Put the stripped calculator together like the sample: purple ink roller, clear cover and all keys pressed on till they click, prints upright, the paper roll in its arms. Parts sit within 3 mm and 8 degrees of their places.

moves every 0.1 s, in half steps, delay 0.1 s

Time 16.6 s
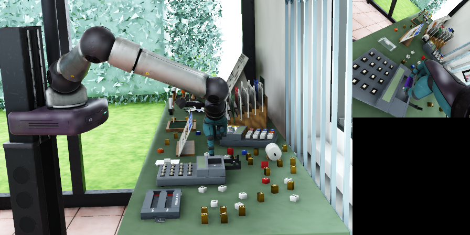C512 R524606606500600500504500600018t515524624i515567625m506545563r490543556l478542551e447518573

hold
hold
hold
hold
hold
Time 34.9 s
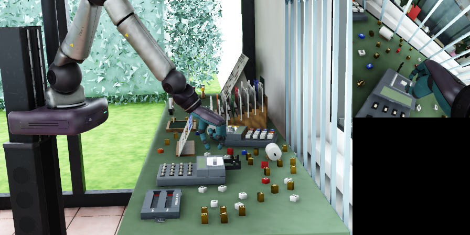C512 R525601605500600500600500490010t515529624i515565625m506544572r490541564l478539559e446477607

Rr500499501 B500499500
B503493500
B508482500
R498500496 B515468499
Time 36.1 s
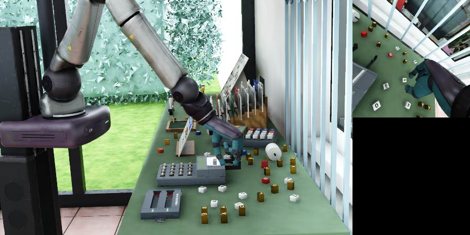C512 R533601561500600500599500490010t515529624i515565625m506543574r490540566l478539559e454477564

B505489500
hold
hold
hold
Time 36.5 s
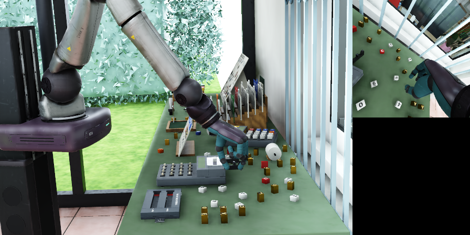C512 R534601555500600500599500490010t515529624i515565625m506543574r490540566l478539559e455477557

hold
hold
hold
hold
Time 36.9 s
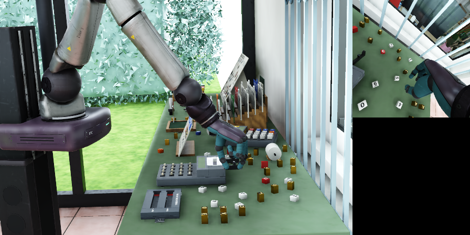C512 R534601555500600500599500490010t515529624i515565625m506543574r490540566l478539559e455477557

R504486504500502500500t500494500i500506500
R514478510500506500500t500490500i500509500
R539478527500514500500
R565488545500524500500
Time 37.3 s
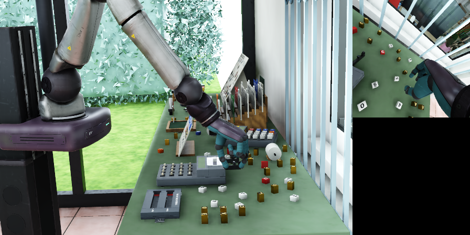C512 R535600555500600500599500489018t515524624i515570625m506544574r490540566l478539559e455476558

R589504560500532500500
R601516568500536500500
R607526570498538500500
R611534574498538498500
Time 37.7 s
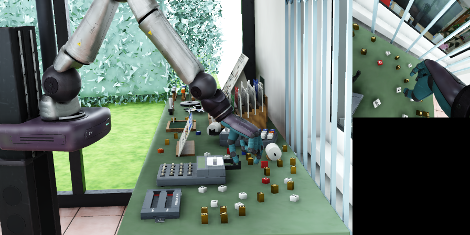C512 R548601564499600501596501472025t515519624i515574625m506544574r490540566l478539559e471479586

R615540576498540498500
R616544580498540498500
R611546576498538498500
R601548572498534498500
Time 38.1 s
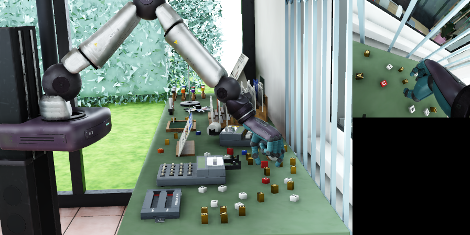C512 R563606573499600501589502454025t515519624i515574625m506544574r490540566l478539559e482492611

R575546555498524498500
R547544535498516498500
R524532518
hold
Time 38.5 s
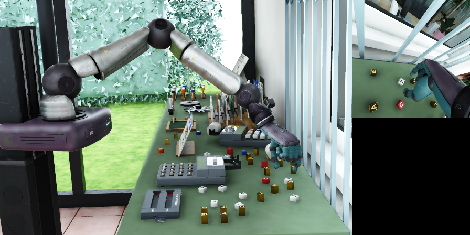C512 R578615583500600500581501441025t515519624i515574625m506544574r490540566l478539559e487516632

hold
R498502498
hold
hold
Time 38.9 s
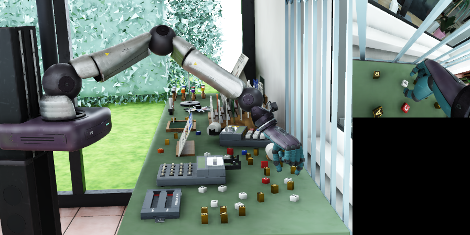C512 R578616584500600500580500440025t515519624i515574625m506544574r490540566l478539559e487518632

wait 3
R496496498
hold
hold
R498498498
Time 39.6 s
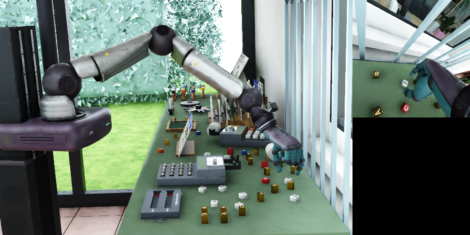C512 R578616584500600500580500440025t515519624i515574625m506544574r490540566l478539559e487518632

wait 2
R498500498t500501500i500499500
R498512498t500504500i500496500
R498526498
R498534498t500504500i500496500
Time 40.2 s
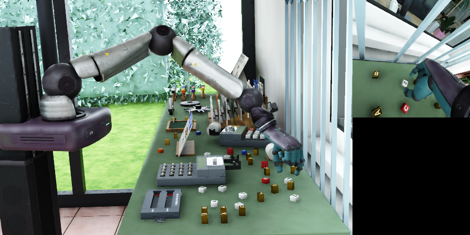C512 R578617584500600500580500440022t515521624i515572625m506544574r490540566l478539559e487518632

R498532500t500503500i500496500
R500522500i500496500
Rt500503500i500496500
Ri500495500
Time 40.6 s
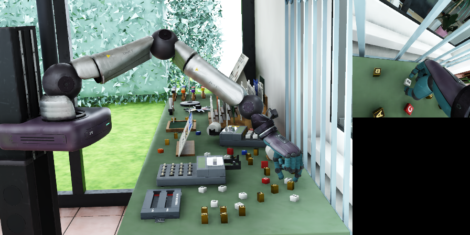C512 R578622584500600500580500440016t515524624i516568625m506544574r490540566l478539559e489521632

Rt500503500
Rt500503500i500495500
Rt500503500i500495500
Rt499503500i500495500
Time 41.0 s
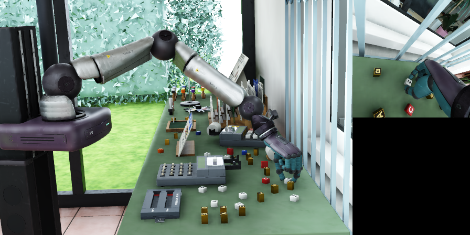C512 R579623584500600500580500440009t516528624i516562626m506544574r490540566l478539559e489522632

Rt499503500i500495500
Rt500499500i500498500
Rt501503499i501495498
R496496498t501508498i501492497m500500497r500500497l501500498
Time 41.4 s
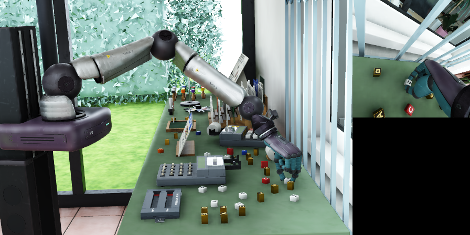C512 R579622584500600500580500440008t515528624i516559626m506544574r490540566l478539559e489522632

R496484500t501512497i501490496
R492464500500496500500m500500497r500500497l501501497
R474432505500484500500t501512497i502490497m500500497r500500497
R450408513500466500500m500500497r500500497l501500498
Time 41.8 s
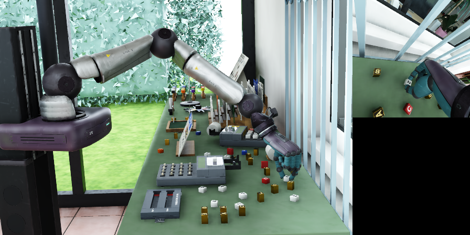C512 R578620584500600500581500441006t515529624i516558625m506544571r490540563l479540556e488520632

R422408520502446500500m500500497r500500497l500500498
R399424528502432500500t501511497m500500497r500500497l500500498
R389444534500422500500
R389456538500420500500m500500497r500501497l500501498
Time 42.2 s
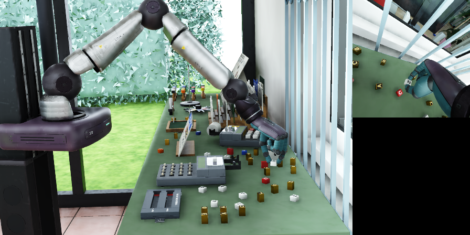C512 R566608586499600501593501464006t515530624i516558625m507544567r490540559l479540554e482497619

R391464542500418498500
R391470540500418498500m500500497l500501498
R389476540502416498500
R385480538502416498500t502510497m500501498r500501499l500501499
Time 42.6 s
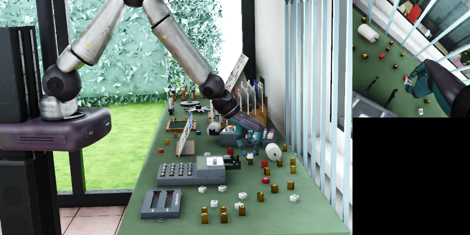C512 R547603593499600499599501512006t515530624i516558625m507544564r490541557l478541552e470479579

R383486538502414500500
R381488538502414500500
R381492538502414500500r499502499
R381494536502416500500e440538379
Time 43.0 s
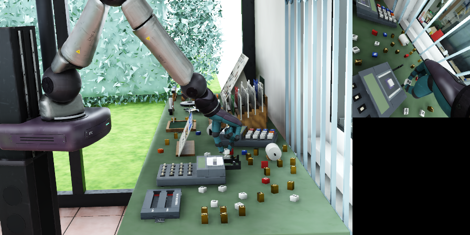C512 R530601599500600499584501554006t516530624i516558625m507545563r490542556l478542551e459481555

R379498536504416500500e446542395
R379502536504416502500
R379508538504414502500
R379512538502414502500
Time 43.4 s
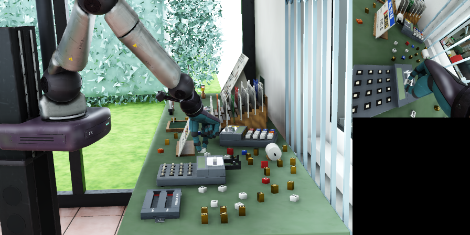C512 R514601604500600499557500582006t516530624i516558625m507545563r490543556l478542551e453485544

R385520536502418502500
R393528532502426502500
R418534524502444502500
R444538515500462500500
